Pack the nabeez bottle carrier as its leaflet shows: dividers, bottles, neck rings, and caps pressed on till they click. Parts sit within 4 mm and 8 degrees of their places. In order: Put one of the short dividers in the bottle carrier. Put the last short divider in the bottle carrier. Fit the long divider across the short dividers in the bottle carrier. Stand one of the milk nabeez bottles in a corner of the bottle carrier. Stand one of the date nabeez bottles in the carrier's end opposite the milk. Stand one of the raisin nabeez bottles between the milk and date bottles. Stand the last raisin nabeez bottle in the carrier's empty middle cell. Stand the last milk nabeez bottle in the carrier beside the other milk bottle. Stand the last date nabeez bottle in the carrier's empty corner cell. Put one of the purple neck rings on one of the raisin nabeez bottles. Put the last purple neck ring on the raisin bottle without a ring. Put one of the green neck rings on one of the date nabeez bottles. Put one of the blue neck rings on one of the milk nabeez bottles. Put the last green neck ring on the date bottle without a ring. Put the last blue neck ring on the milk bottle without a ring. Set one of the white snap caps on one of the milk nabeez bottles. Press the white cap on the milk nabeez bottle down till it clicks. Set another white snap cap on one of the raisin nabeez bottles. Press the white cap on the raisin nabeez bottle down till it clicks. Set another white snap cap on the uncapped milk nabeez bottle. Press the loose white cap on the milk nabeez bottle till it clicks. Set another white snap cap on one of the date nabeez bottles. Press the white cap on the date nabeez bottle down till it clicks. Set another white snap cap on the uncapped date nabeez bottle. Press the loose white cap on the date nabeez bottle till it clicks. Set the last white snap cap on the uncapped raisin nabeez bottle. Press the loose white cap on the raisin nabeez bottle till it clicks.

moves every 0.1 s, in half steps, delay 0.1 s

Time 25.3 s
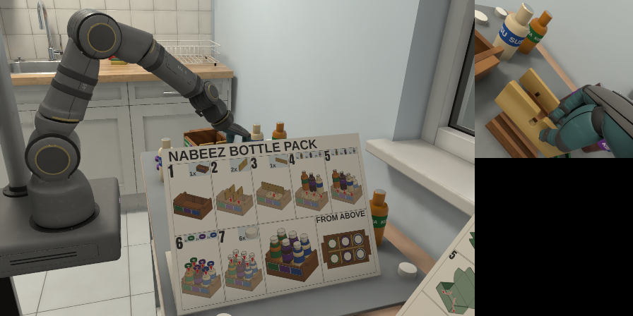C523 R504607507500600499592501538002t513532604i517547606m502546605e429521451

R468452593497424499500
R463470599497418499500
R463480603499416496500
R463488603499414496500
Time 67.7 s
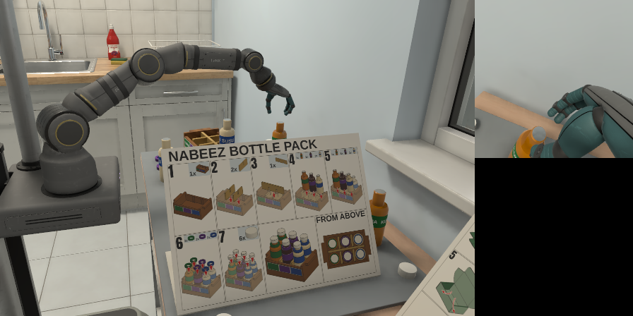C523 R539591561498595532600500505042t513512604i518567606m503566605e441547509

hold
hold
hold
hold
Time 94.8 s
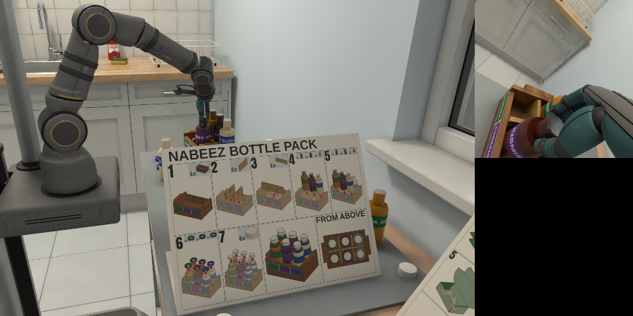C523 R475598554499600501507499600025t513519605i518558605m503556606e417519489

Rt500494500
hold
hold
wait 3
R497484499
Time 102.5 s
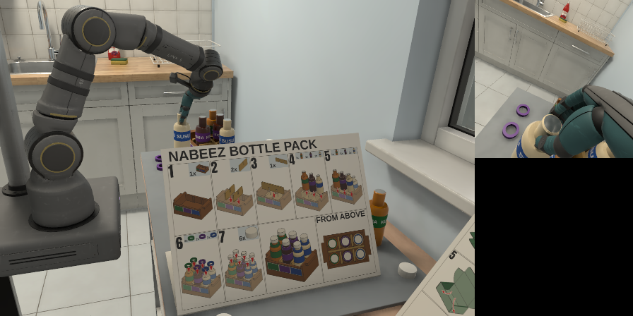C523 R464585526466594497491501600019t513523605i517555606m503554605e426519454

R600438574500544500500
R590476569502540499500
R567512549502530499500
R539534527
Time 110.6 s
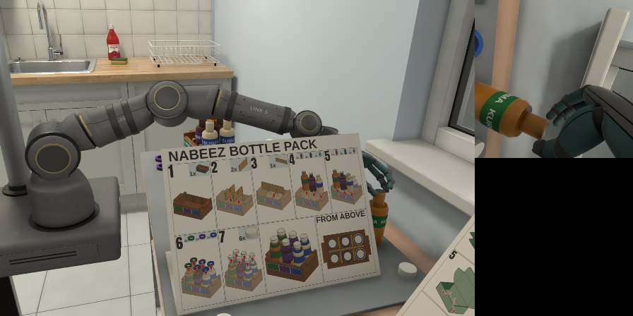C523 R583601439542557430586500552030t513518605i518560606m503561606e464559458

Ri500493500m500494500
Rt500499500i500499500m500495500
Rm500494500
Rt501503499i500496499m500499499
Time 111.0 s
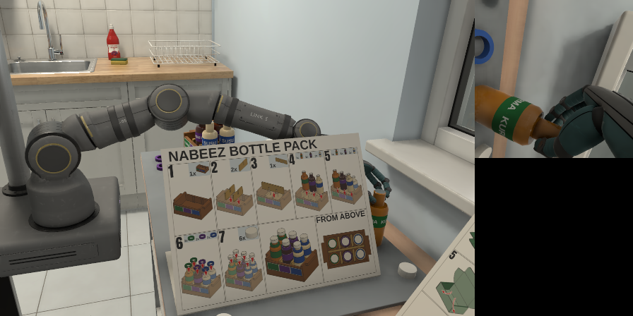C523 R583605440542557430586500552023t512519605i518555606m503555606e464561459

Rt501512498i500492498m500498499
Rt502519496i499488497m501497498
Rt502522493i499486495m501494497
hold
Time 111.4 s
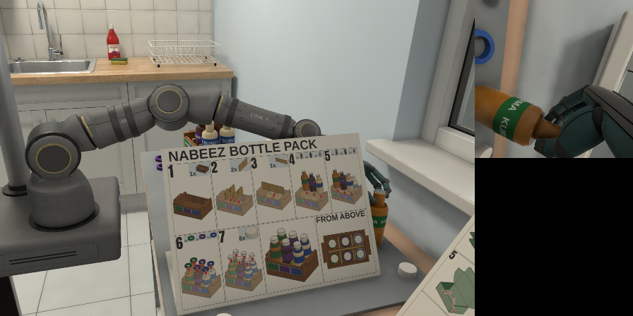C523 R583605439542557430586500552021t512521605i518554606m503554605e464561459

Rt502521494i500485495
hold
Rm500494498
R499496498
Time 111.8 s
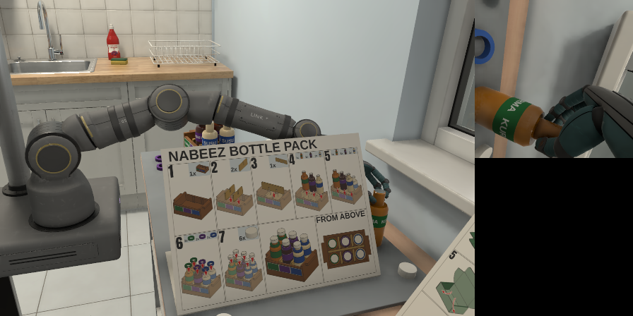C523 R583605439542557430586500552020t512521605i519553606m504553605e464561459

R500490500
R499474504
R498458513
R496452531t504521494i498486495
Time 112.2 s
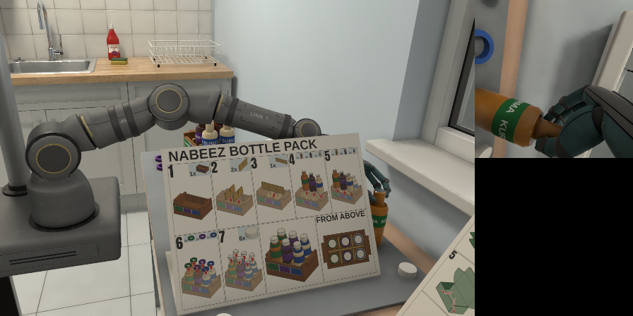C523 R583604440542558430586500552020t512521605i519553606m504554605e464560459

R489454550
R474458561500496500500
R456456570499490498500
R428450581500482500500
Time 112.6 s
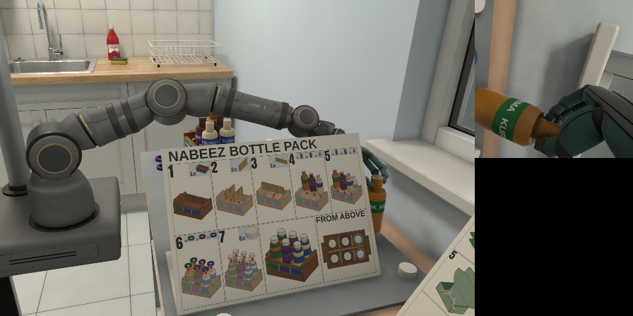C523 R581597446542558430585500552020t513521605i519553606m504553605e462557461

R406446597500476500500
R389444609500470500500
R380446616500470500500
R378446616500468500500
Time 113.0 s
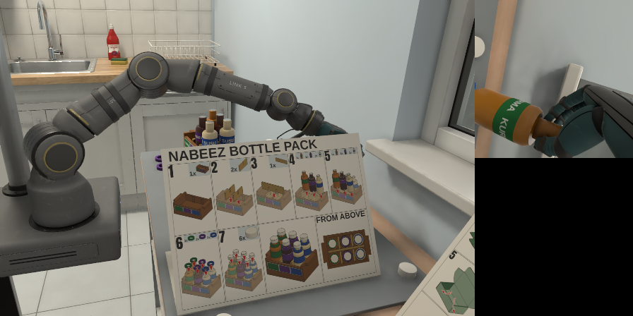C523 R569589460550557435579500561020t513521605i518553606m504553605e450543470

R379446618501468502500
R380446616501468502500
R381446618501468502500
R383446617501470502500
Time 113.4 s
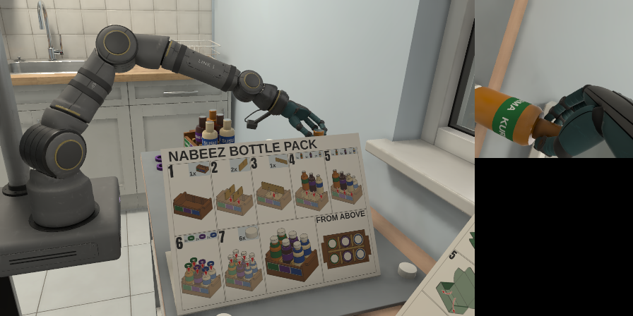C523 R551581479561557445567500574020t513521605i518553606m504553605e432530473

R383446617500470500500
R382444615500470500500e408470484
R383444617500468500500e415474480
R383444617500468500500e425478477
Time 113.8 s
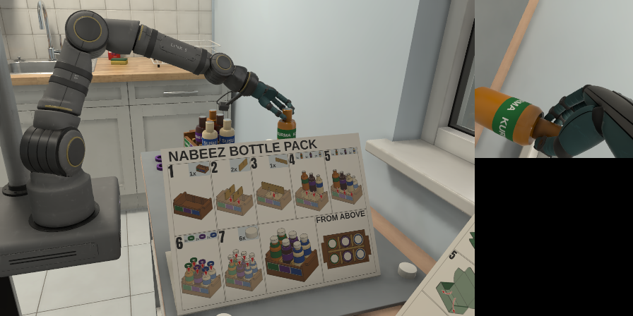C523 R533573498569557456554500584020t513521605i518553606m504553605e417523471

R383446617500468500500
R383446617500468500500
R384446614500470500500
R382450615500468500500
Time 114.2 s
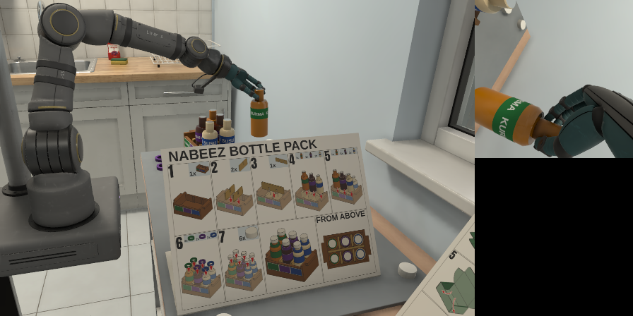C523 R515565517576557469538500592020t513521605i518553606m504553605e405520467

R383456617500468500500
R382466619500468500500
R380478620501468502500
R380492620501468502500
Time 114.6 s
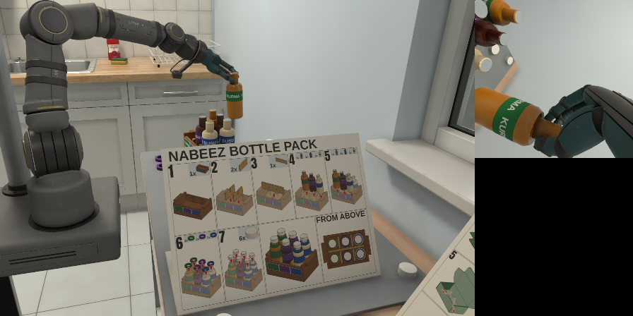C523 R497558536580557482522500598020t513521605i518553606m504553605e400519464

R380506620501466502500
R386532614500468500500t501521493
R396560604500470500500
R421596579500478500500
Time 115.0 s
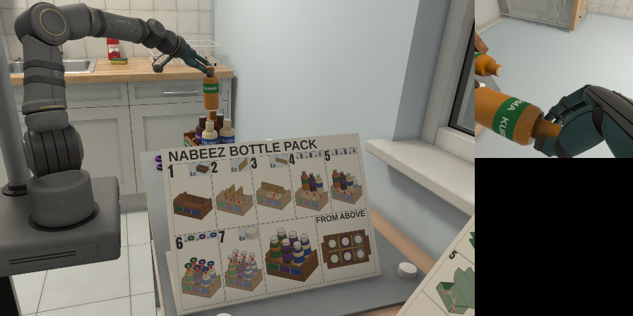C523 R478558556582557496505500600020t513521605i518553606m504553605e397520467

R446620554500484500500
R473614526
R489592510
R498554501
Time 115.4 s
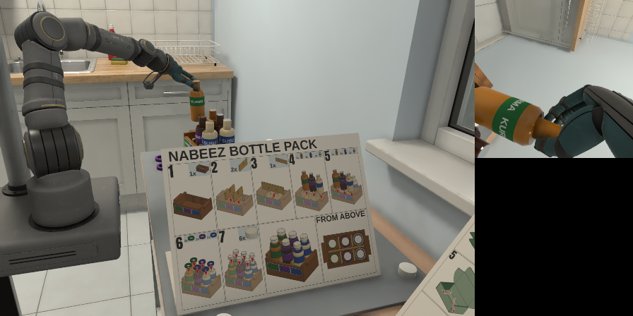C523 R467574567582557504494500600019t513521605i518553606m504553605e391526475

R501526497
hold
hold
hold
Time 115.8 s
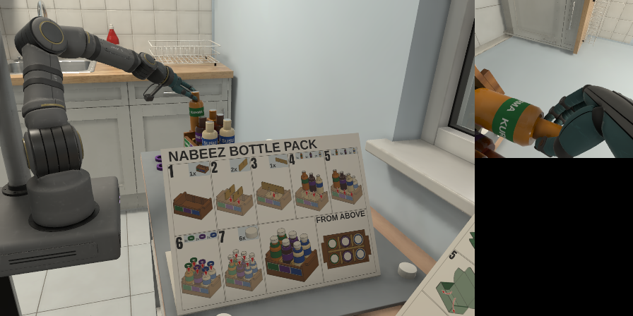C523 R467581568582557505494500600019t512521605i518553606m504553605e389528477

R502504499500500506500
R502510499501500510500
R504520499502500512500
R504532499
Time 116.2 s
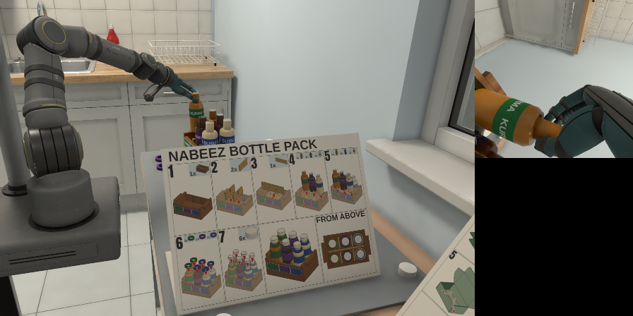C523 R467582568580560505494500600019t512521605i518553606m504553605e391528477

R501548497
R499560498
R499564498
R501560497
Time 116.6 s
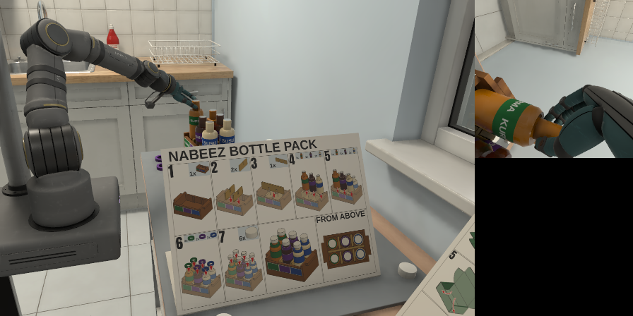C523 R467590568579562505494499600019t512521605i518553606m504553605e391529479

R501548497
R501536497
hold
R502510499
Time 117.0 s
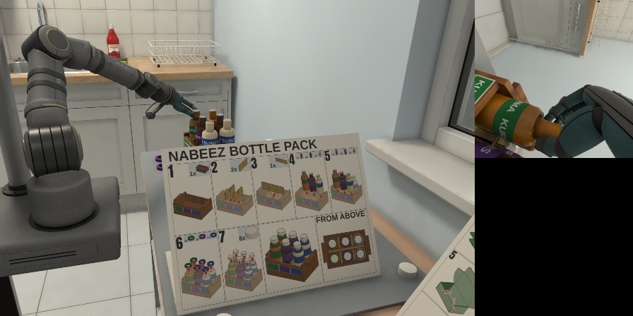C523 R467598568579562505494499600019t512521605i518553606m504553605e389533483

hold
hold
R501500497
hold
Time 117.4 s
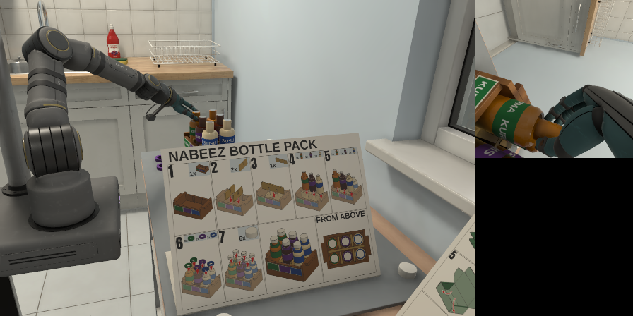C523 R467599568579562506494499600019t512521605i518553606m504553605e389534484

Rt502511498i499492498m500497499
Rt501500500i500499500m500499500
Rt500499500i500501500m500501500
Rt500499500i500502500m500502500
Rt500499500i500503500m500503500
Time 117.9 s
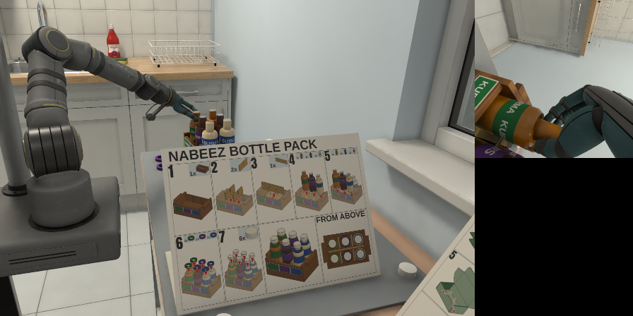C523 R467599568579562505494499600023t512519605i518554606m503554606e389534484

Rt500498500i500503500m500503500
Rt501493500i500509500m500509500
Rt501486499i500513500m500513500
Rt501483499i500517499m500516500
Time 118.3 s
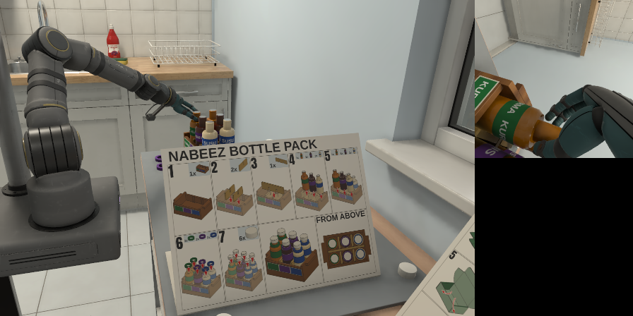C523 R467599568579562505494499600032t512515605i518560606m503560606e389534484

Rt501489499m500513499
Rt500495500m500508500
Ri499503500
Rt500501500m500501500
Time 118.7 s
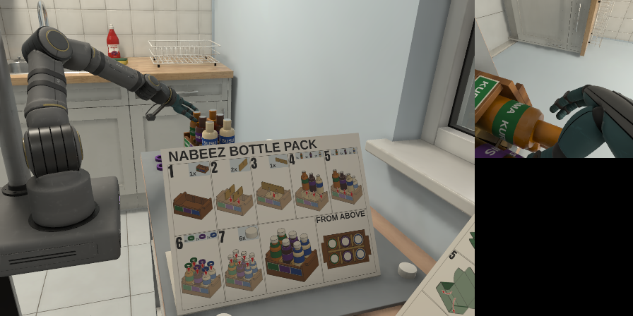C523 R467599568579562505494499600060t512502604i518575605m503575605e389534484

hold
R497490497501500502500
R492474494499500511500
R477478487498502526500
R458502476496502546500
R441536467495502561500
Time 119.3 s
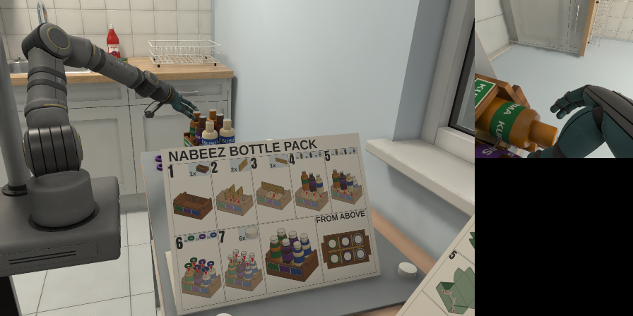C523 R465597567576565505494499600059t513503604i517576605m503575605e392531481

R429562463496502571500
R424574462496502575500
R424582462496502577500
R424588462496502577500
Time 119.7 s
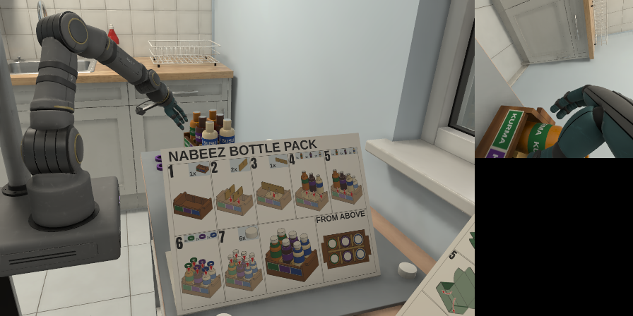C523 R455605562550587502496500600059t513503604i517576605m503575605e406524473

R427592463497504575500
R437586468499504566500
R454574477501504548500
R474552485502502531500
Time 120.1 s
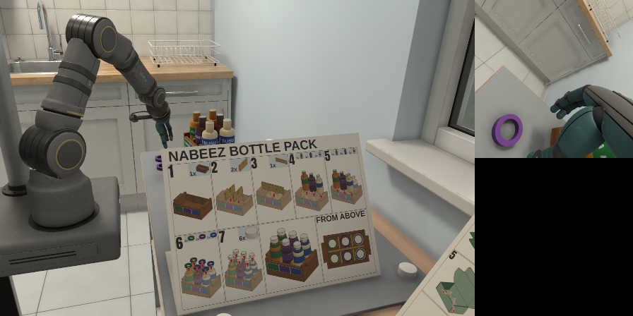C523 R442620556513599500498501600059t513503604i517576605m503575605e423525470

R489530493
hold
R499504498
hold
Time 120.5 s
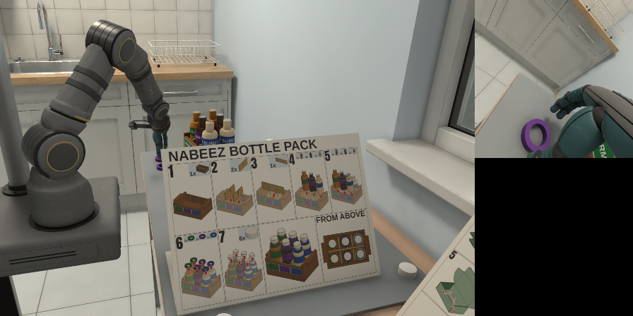C523 R438627555500600500498500600059t513503604i517576605m503575605e432528470

hold
R501500497
R501502497t500504500i500498500m500497500
R501510497t500507500i500495500m500495500
R499518498498498501500m500495500
R499524498t500506500i500495500m500495500
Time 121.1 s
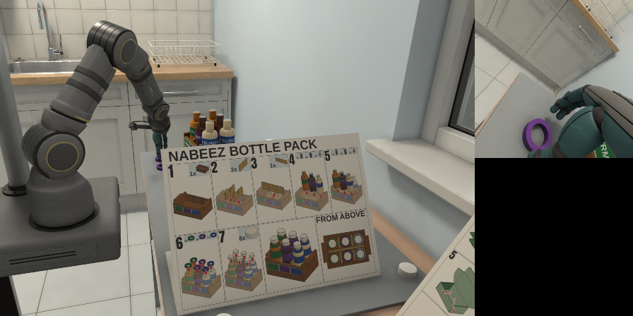C523 R438627555500600500498500600055t513506604i517574605m503573605e432529470

R501524497t500505500i500495500m500495500
R502516499500500500500t500504500i500495500m500495500
R502508499t500504500i500495500m500495500
Rt500504500i500495500m500495500
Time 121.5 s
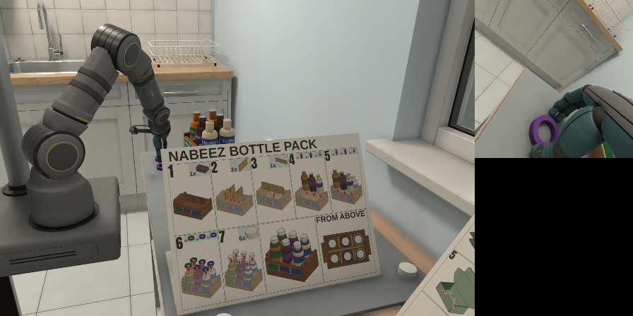C523 R438631554499600499498501600042t513512604i517568605m503567605e434531471

Ri500495500m500495500
Rt500499500i500498500m500498500
Rt500506499i500496499
Rt501514498i500492499m500497499
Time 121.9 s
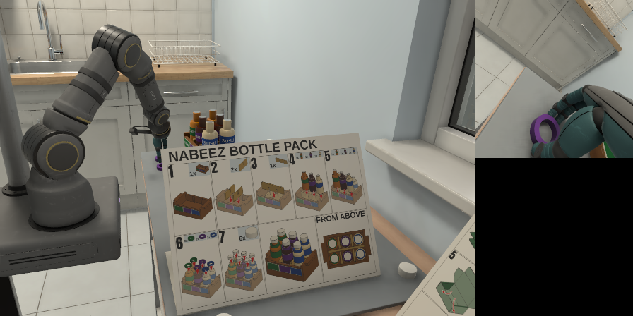C523 R438631555500600500498500600038t513513604i517564606m503563605e434531472

Rt501521496i500489498m500495498
Rt501519496m500494498
R501496497t501519496i500487497m500492498
R504476499500502500500
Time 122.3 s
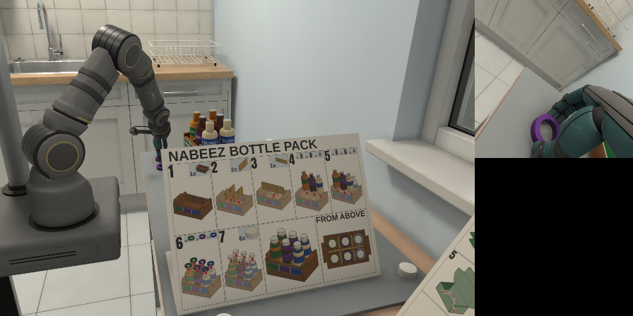C523 R438631555500600500498500600035t513516604i518563605m503564605e434531472

R510448499
R529412499500508500500e457460472
R550384498500512500500
R571366498500518500500
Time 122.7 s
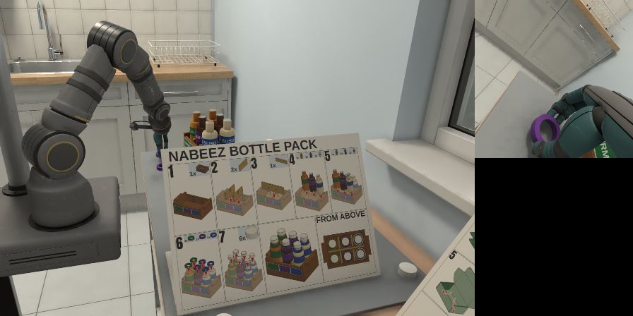C523 R439626555500600500499500600034t513516604i518563605m503563605e431528470

R582358498500522500500
R590356498500524500500
R592358497500526500500
R598370497500526500500
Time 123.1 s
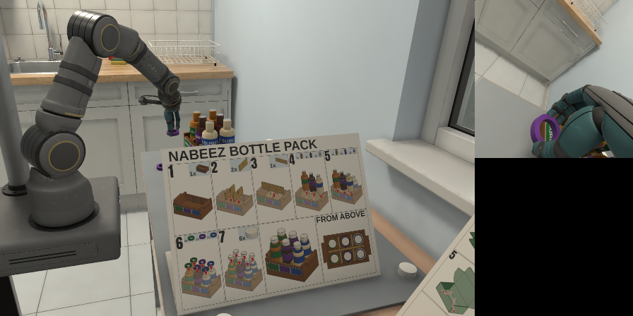C523 R451605554500600500510500600034t513516604i518563605m503563605e424522464

R600388496500528500500
R597426495500526500500
R587466496500524500500
R566506497500518500500
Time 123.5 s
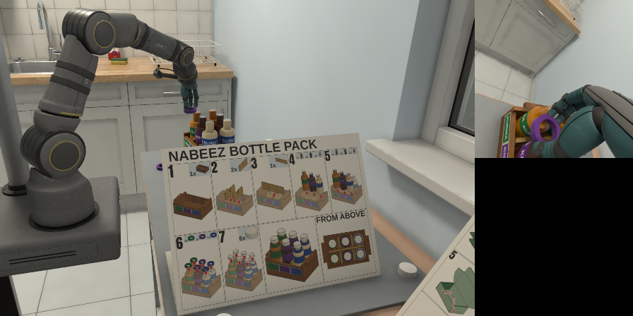C523 R466586554499600500524500597034t513516604i518563605m503563605e424521463

R544528498
R522528497
R511518496
hold
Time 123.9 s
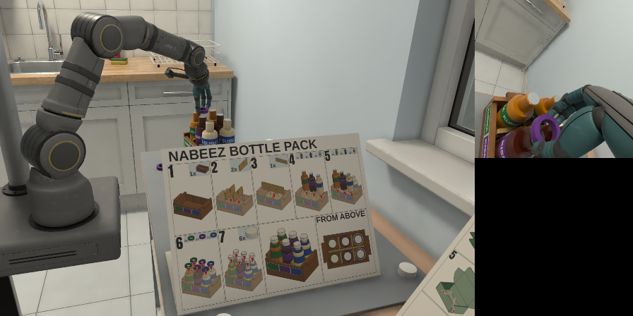C523 R474588554499600500531501595034t513516604i518563605m503563605e427523465

hold
hold
hold
R499504498
R499510496501502502500
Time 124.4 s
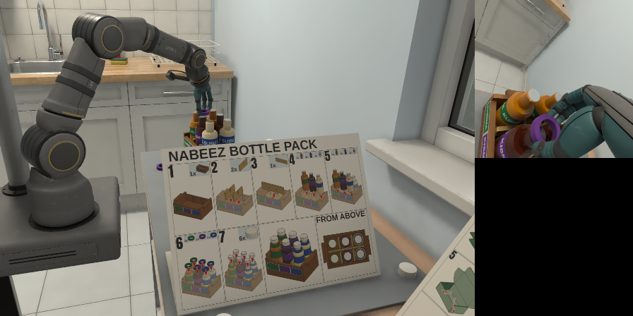C523 R475589554499600500531500595034t513516604i518563605m503563605e427523465

R499518496t502520496i498488498m501493499
R501524496
R501532497
R501538497
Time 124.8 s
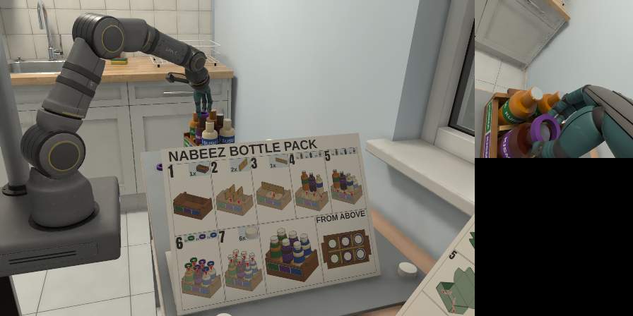C523 R475591553499600500532500595035t513516605i517563605m503563605e427523465

R502540499
R502534499
R502524499
R499518498t500513497i500491498m501494498
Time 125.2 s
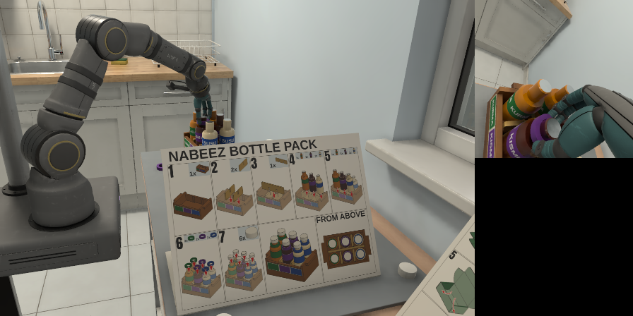C523 R475597553499600500532501595035t514516605i517563605m503563606e429525466

hold
hold
Rt500515497m500495499
Rt501518496i500490498
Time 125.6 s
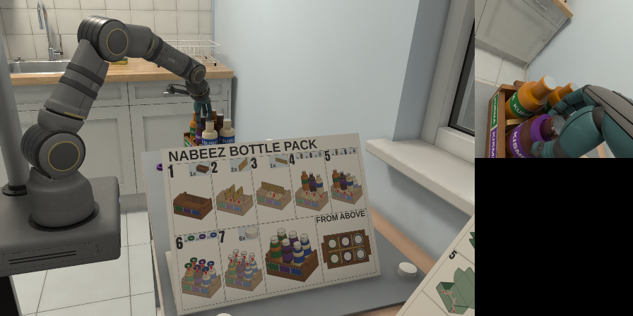C523 R475599553499600500532500595035t513515604i517563605m504563605e429525466

Rt501519496i500489498m500494499
Rt501520495i500488497
Rt500510498i499494499m500497499
Rt500499500i499500500m500499500
Ri500501500m500501500
Rt500498500i500502500m500502500
Rt500498500i500502500m500503500
Rt500498500i500503500m500503500
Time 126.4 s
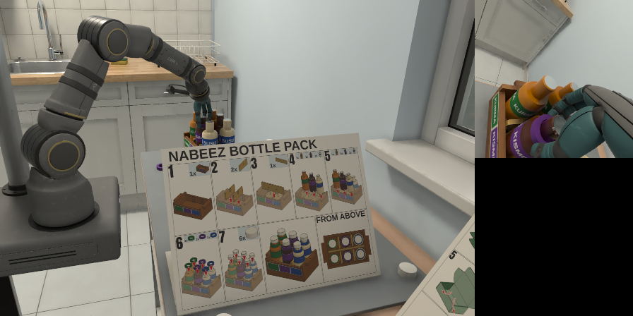C523 R474600553499600500532500595038t513513604i517564605m503564605e429525466

Rt500492500i500508500m500508500
Rt500491500i500510500m500510500
hold
hold
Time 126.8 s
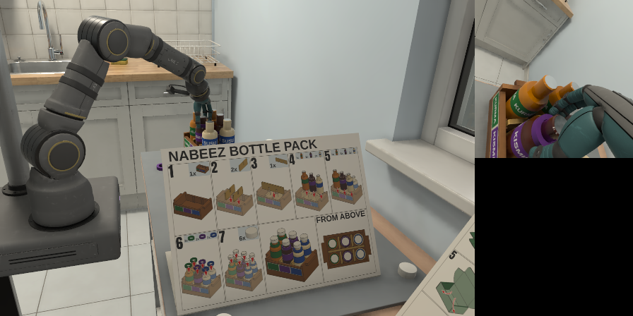C523 R474600553499600500532501595051t513507604i517571605m503571605e429525466

hold
hold
R501486497
R499460498
R491434492502498499500
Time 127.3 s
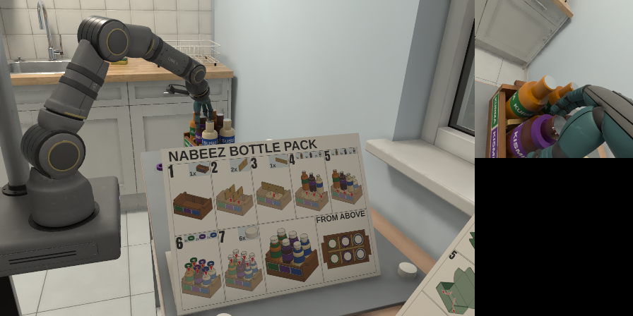C523 R475599553499600500532501595059t513503604i517575605m503576605e429525466

R477414487502494499500
R456428475500490500500
R438466466500488500500
R425522458500486500500
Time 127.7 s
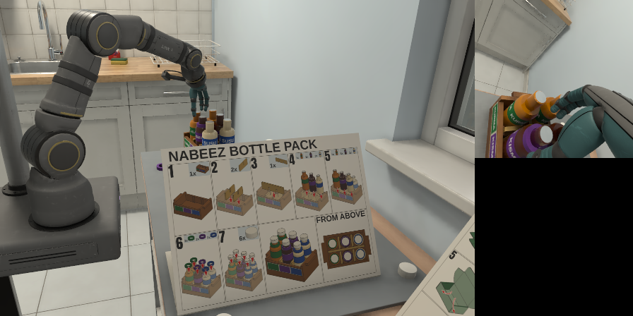C523 R470588551499600501529500596060t513503604i517575605m503576605e425522462

R415574452500484500500
R410612452499482498500
R410634450499482498500
R415642452499484498500
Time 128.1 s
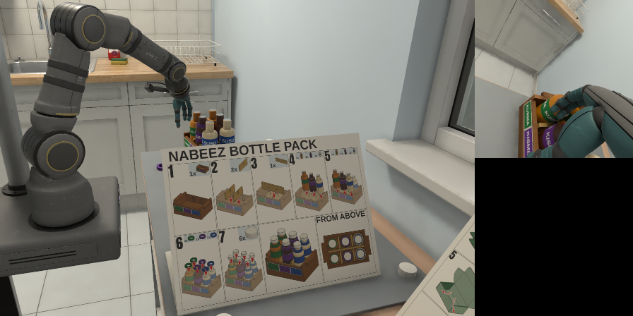C523 R457598545500600501521499598060t513503604i517575605m503576605e420518457

R420644455498486501500
R435628463498488501500
R455604473
R475568483
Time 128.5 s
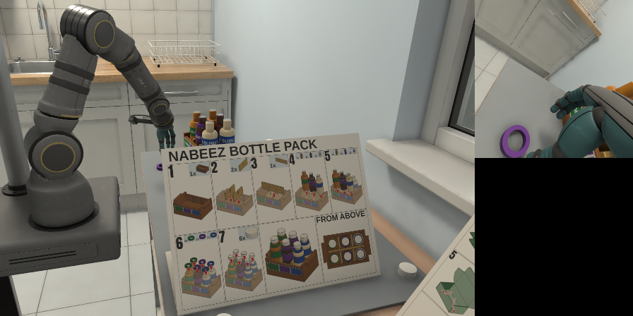C523 R445620538500600500513500599060t513503604i517575605m503576605e425520457

R489536491500498500500
hold
R499504498
hold
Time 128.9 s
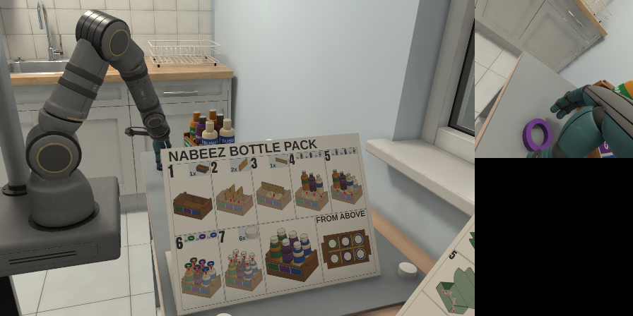C523 R443627537500600500512500599060t513503604i517575605m503576605e432523458

hold
R502508499t500504500i500497500m500497500
R502518499502498499500t500506500i500494500m500495500
R502524499
